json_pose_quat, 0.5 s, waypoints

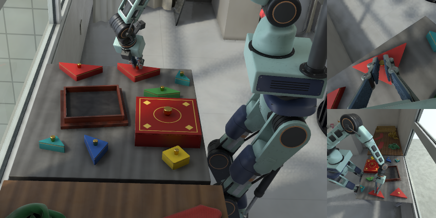R 479 -196 55, -16 -58 -80, -96 27 0, 14. Camera 366 1418 943, 0 -83 -56, -100 -5 7
{"arm": {"position": [0.479, -0.196, 0.055], "rotation": [0.252, 0.574, -0.755, 0.190], "gripper": 0.014}}

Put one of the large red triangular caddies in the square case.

{"arm": {"position": [0.491, -0.169, 0.131], "rotation": [0.219, 0.690, -0.651, 0.229], "gripper": 0.000}}
